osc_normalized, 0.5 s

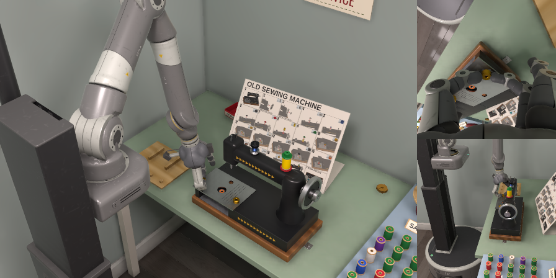R 437 -11 87, 14 -15 -98, 75 66 0, 15, tips 0 -21 157, 30 95 176, 0 18 159, -30 94 176. Base. Camera -517 -943 1321, 57 54 -62, 67 -74 -2

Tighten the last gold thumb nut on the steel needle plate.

[0.000, 0.000, -0.006, 0.001, 0.001, -0.012, 0.69, 0.000, -0.120, 0.054, 0.000, 0.000, 0.000, 0.000, 0.182, 0.100, 0.000, 0.000, 0.000, 0.000, 0.000, 0.000]
